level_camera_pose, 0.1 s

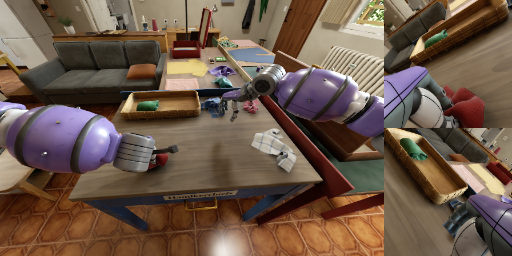R 155 359 444, 0 100 0, -50 0 87, 52, tips 15 13 124, 21 80 125, 4 81 125, -13 81 121. L -147 418 259, -1 100 2, 39 2 -92, 5, tips 15 -33 125, 21 -52 126, 4 -53 125, -13 -48 122. Base. Head -5 45. Camera 1267, 0 71 71, 100 0 0
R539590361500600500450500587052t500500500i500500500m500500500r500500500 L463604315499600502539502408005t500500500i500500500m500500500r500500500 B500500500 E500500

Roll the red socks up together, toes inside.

R539590361500600500450500587053r500500501 L463602315505599489542488410000t502477492i498515494m500504499r500501499 E500501
